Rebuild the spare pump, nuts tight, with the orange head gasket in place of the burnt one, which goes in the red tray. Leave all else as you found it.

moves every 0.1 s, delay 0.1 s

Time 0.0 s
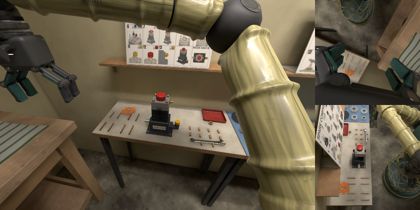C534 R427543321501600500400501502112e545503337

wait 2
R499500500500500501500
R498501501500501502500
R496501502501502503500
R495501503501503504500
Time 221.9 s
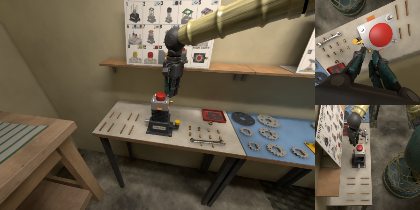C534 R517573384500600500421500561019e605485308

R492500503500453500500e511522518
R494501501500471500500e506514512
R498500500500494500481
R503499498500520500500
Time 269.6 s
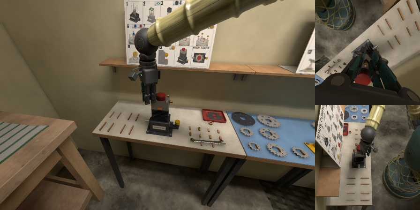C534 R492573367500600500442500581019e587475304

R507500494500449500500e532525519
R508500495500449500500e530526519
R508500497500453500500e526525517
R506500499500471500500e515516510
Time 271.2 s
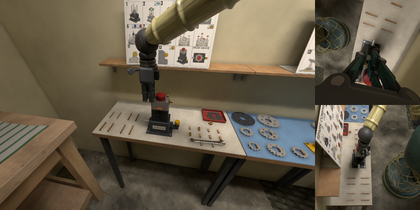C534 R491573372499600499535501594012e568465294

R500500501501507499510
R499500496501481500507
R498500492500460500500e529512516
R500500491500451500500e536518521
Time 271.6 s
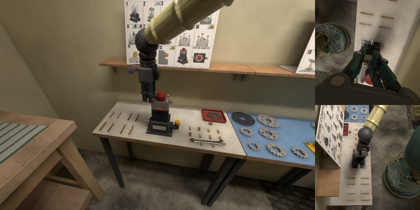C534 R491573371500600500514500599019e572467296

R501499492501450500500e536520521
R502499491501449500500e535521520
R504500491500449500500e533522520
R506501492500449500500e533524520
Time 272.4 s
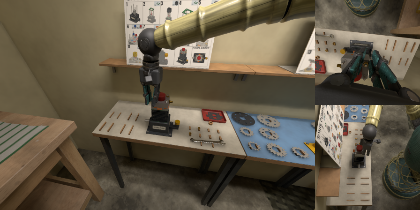C534 R495573365500600500402500519019e600486312

R501500500500494500481
R495500501500520500500
R492500502499541500500e478479487
R492500503499550500500e473476484
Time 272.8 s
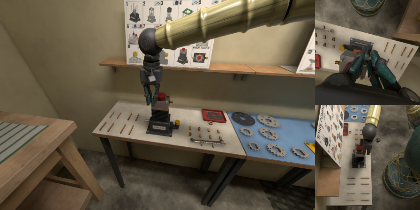C534 R494573365500600500408500539012e597483310

R492500505500552500500e469475481
R493500506500552500500e467475480
R495500508500552500500e466476480
R496500508500552500500e465477479
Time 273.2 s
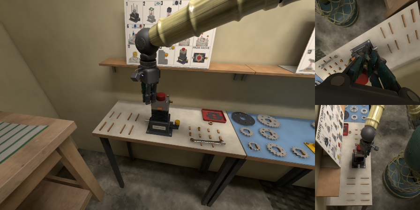C534 R491573368499600500461500592012e583473303

R498500509500552499500e463479478
R500500509500552499500e462481478
R501500508500548499500e464483479
R501500505501530500500
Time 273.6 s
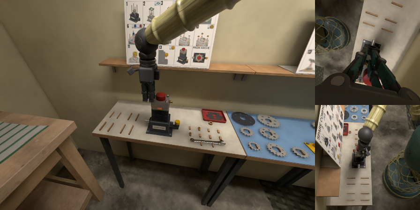C534 R491573372500600499534501594012e569465294

R500500501501508500510
R499500496501481499507
R498500493500461499500e527512516
R499500491500451500500e536518521
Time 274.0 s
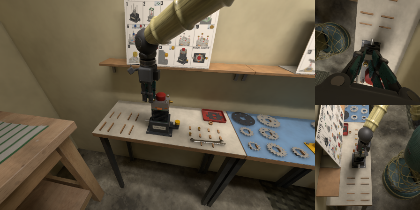C534 R491573371500600500514500599019e572467296

R502500491500449500500e537520521
R503499491501449500500e535521520
R504499491500450500500e534522520
R506500493500450500500e532524520
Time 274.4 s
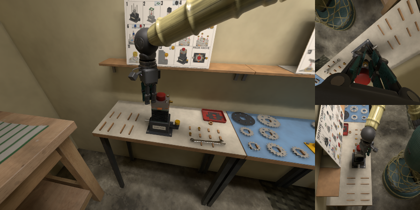C534 R492573367500600500441500581019e588476305

R507501494500450500500e530525519
R508501495500450500500e529526518
R508500497500453500500e526525517
R505500499500471500500e515516510
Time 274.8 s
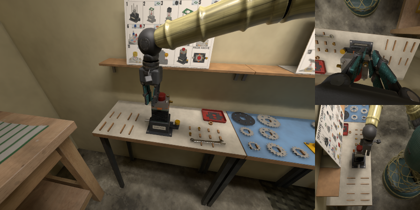C534 R495573365500600500402500519019e600487313

R501500500500493500481e503504503
R495500501500519499500
R492500502499541500500e477478487
R492500503499551500500e473476483
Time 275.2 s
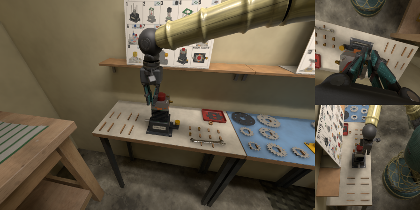C534 R494573365500600500408500540013e597483311

R492500505500552500500e470475482
R493500506500552500500e468475480
R495500507500552500500e466476480
R496500508500551500500e465478479
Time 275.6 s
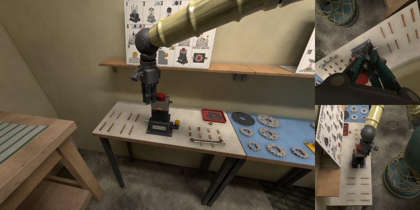C534 R491573368500600500462500592012e584473303

R498500509500551500500e464479479
R500501509500552499500e462481478
R501501508500548499500e464483479
R501500505501530499500
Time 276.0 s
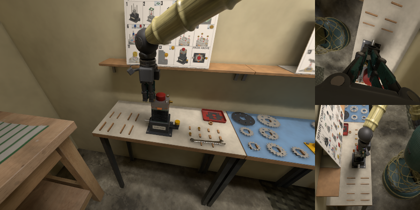C534 R491573372500600499535501594012e569465295

hold
hold
R499500500500500500500
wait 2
R499500499500497500510
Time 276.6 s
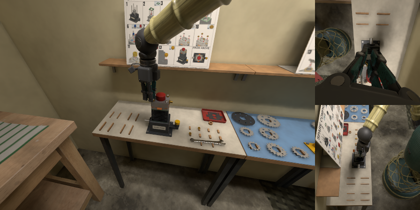C534 R491573373500600500544500590012e566464293

R498500496500479500507e517507509
R498500492500459500500e531514517
R501500491500451500500e537517520
R502500491500450500500e536519521
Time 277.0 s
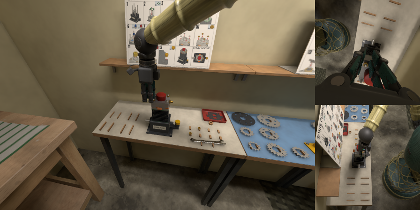C534 R491573370500600500504500600019e577469299

R502500491500449500500e535521520
R504500492500449500500e533523520
R506500493500450500500e533524519
R507500493500450500500e531525519
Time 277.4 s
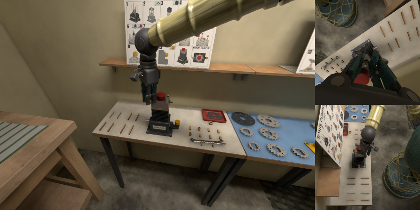C534 R492573367500600500434500575019e591479307

R508500495500449500500e529526519
R508500497500453500500e525525517
R505500499500471500500
R501500500500494500481
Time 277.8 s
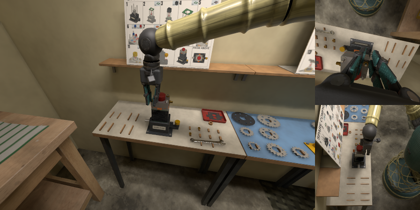C534 R496573365499600500401499514019e602488313

R495500501500520499500
R491500502499541500500e477479487
R492500503499550500500e474476484
R493500505500552500500e470475482
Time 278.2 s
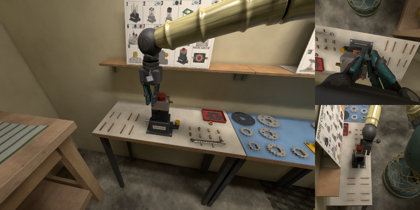C534 R494573366500600500412500548012e594481309

R494500506500552500500e468475480
R495500507500552500500e467476480
R497500508500552500500e465478480
R498500509500552500500e464479479
